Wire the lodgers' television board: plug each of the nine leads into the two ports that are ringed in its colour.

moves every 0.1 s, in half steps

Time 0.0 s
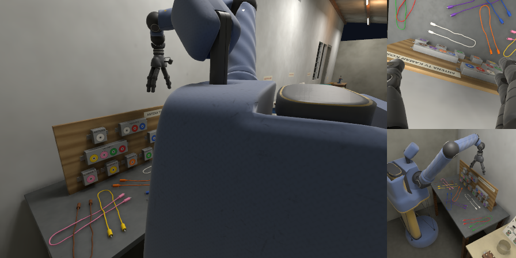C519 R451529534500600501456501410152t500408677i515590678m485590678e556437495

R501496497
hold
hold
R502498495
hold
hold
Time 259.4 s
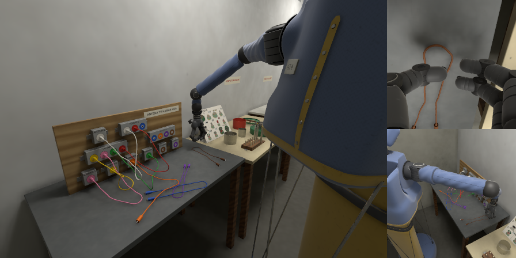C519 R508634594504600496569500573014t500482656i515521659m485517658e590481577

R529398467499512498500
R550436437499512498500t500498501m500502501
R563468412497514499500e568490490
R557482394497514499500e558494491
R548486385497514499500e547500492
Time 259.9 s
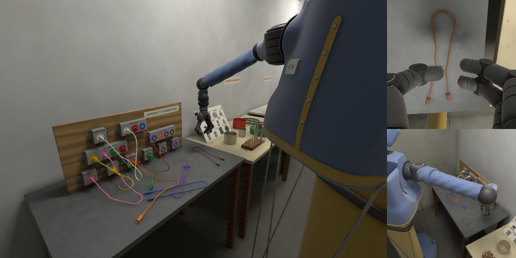C519 R520619577503600496577500564021t500477658i515521660m485521660e610477575

R542488381499516498500e532496494
R539490380499516498500e526502495
R539492379497514499500e520502495
R538504381497514499500e508502498
R537520386497514499500e496504502
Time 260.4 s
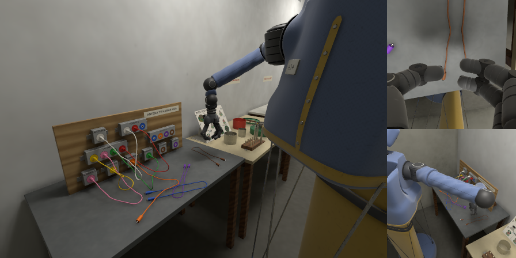C519 R531617545503600496585499553021t500477658i515521660m485521660e618476573

R531548404497512499500e477514506
R520578433498510501500e450518512
R511590462498508501500
R506586484498506501500
R503568497500504500500e436506510
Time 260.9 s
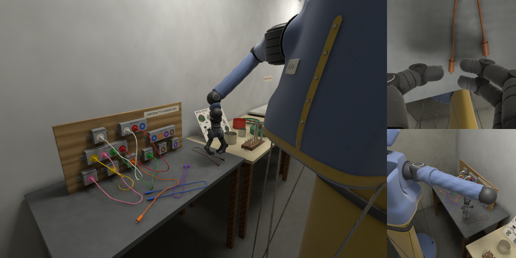C519 R535637530503600495589500545021t500477658i515521660m485521660e604480576

R502548499e438492504
R502528499e453490504
R502512499
hold
hold
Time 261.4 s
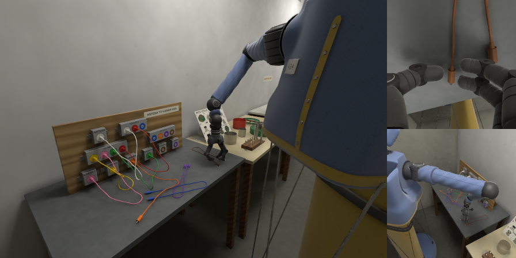C519 R535645530503600495590500545021t500477658i515521660m485521660e594479577

hold
hold
hold
R498496496
hold
hold
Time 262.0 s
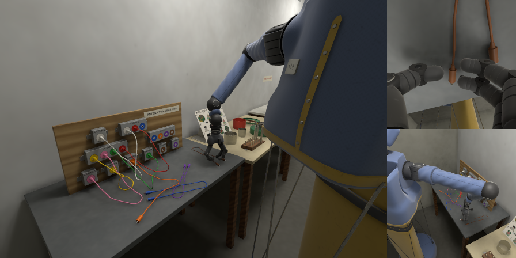C519 R535645530503600495590500545021t500477658i515521660m485521660e594479577

hold
R505510497e483500501
R509524496e463496502
R508528494e452494500
R506526493e452494500
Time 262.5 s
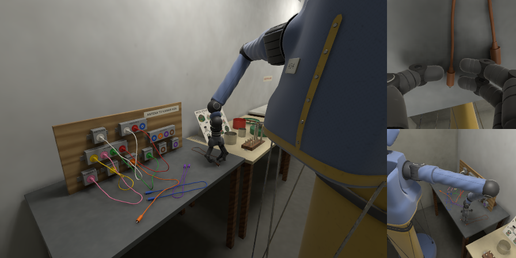C519 R536648529503600495589500545021t500477658i515521660m485521660e588478577

R504520494
R503514497
hold
hold
Rt500504500i500497501m500496500
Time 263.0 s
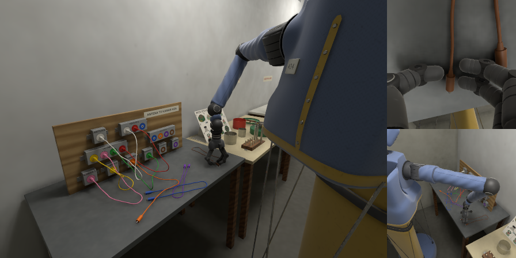C519 R536653529503600495590500545021t500477658i515521659m485521660e583479577

Rt500505500m500495500
Ri500496501
R501500497t500503500i500496501m500495500
Rt500503500m500495500
Ri500497501m500495500
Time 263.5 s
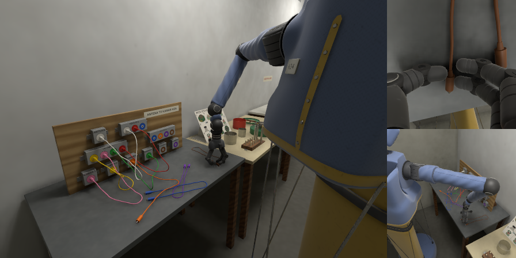C519 R536653529503600495590500545010t500482658i515516659m485515660e583479577

Rt500498500i500496501m500499500
Rm500501499
Ri500496501
Ri500496501m500501500
hold
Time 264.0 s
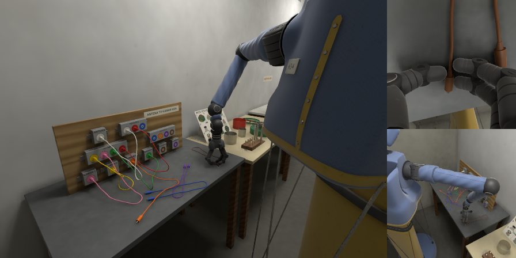C519 R537653529503600495590500545008t500481658i515510659m485514660e583479577

Ri500496501
Rt500505499i500499500m500497499
Rt500514494i500493496m500490495
Rt500520488i500487492m500484491
Rt500516490i500488493m500485492
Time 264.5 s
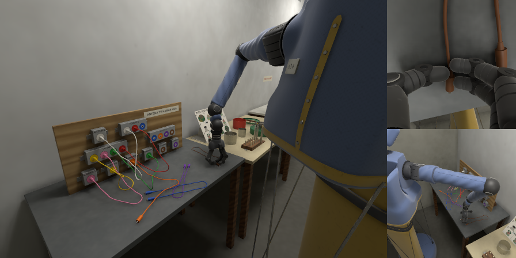C519 R536653529503600495590500545001t500486657i515505657m485513659e583479577

R501496497t500516490m500484492
R502480499t500517489i500490494
R502460499500502500500t500518489i500489494m500483492
R500438500500512500500t500515490i500491495m500486494
R495422503500524500500t500513493i500493497m500488496
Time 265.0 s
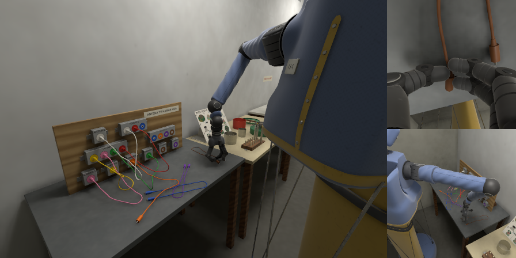C519 R536645529503600495591500541000t500486658i515504658m485512659e590475577

R482416508498536501500t500512493i500494497m500489496e567476493
R468422517497546499500t500515491i500492495m500487495e561484494
R458432524499554498500t500517489i500489493m500485493e540494495
R453442526499558498500t500519487i500487492m500483492e525494497
R451450527499560498500t500521485i500486491m500481490e519502498
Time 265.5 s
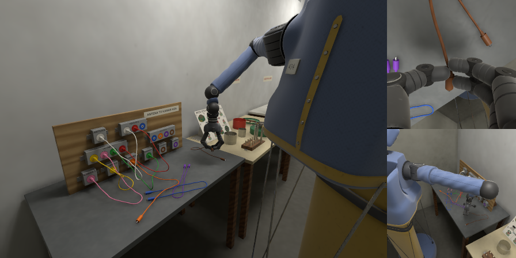C519 R529627533500600493600500505000t500486659i515504659m485512660e604471575

R449456528498560501500t500523483i500484489m500479489
R446462527500560500500
R446466525500560500500t500524482
R441474521500562500500m500479488e482516504
R440480519500562500500i500484489e480520505
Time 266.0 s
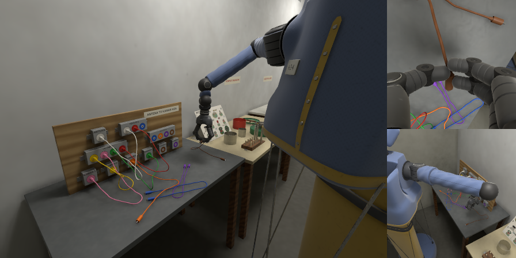C519 R515617541496600493587500450000t500486660i515503659m485512660e604473576

R437486516501562502500e474518505
R438492513501562502500e465518505
R437494507501562502500e456516505
R436496501500562500500e450518506
R437494492500562500500
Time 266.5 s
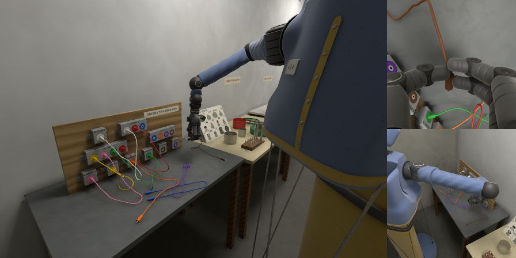C519 R496615545492600496539500408000t500486660i515503659m485512660e594478577

R436492481501562502500
R440492470501562502500
R443492462501560502500
R446502459501558502500
R445514462501558502500
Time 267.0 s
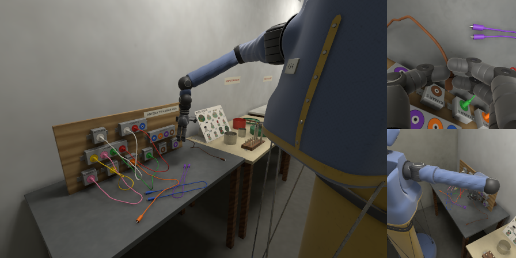C519 R479615538490599502483500401000t500486660i515503659m485512660e576481577

R446534474501556502500
R449552490501554502500
R454566506501550502500
R457568518501542502500
R458560524501526502500
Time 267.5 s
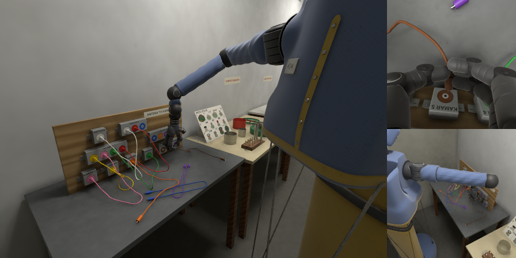C519 R465630537492599507440500420000t500486660i515503659m485512660e554487574

R460548527
R468532526
R475518523
R488506512
hold
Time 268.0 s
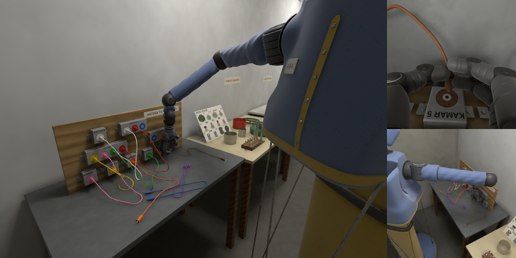C519 R456639543492599507436500423000t500486660i515503659m485512660e546490572

hold
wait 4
R504496498
hold
hold
hold
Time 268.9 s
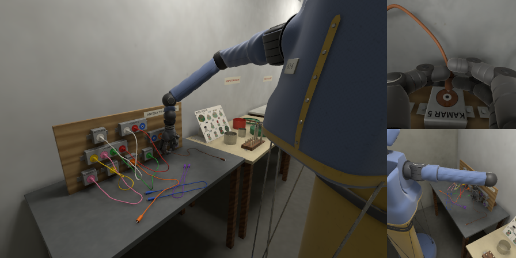C519 R456638543491599508436500423000t500486660i515503659m485512660e546490572

R497496503503502501500
R494496507503502503500
R494496507
R496496506501502502500
R495496504
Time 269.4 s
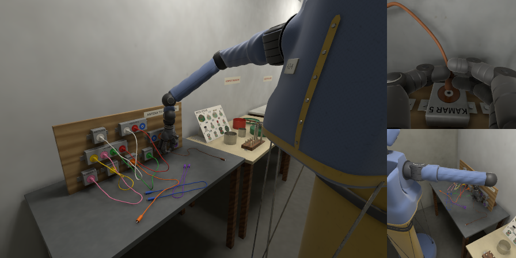C519 R455638545490599509435500424000t500486660i515503659m485512660e546490572

R494496505
R492496506
R490496507
R489496510
R489496510
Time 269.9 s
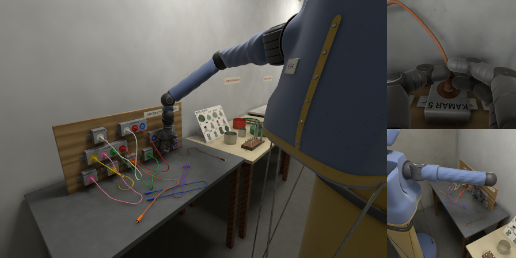C519 R453638547490599509435500424000t500486660i515503659m485512660e545490572

R489496510
R491496509
R491496509
hold
R495494504
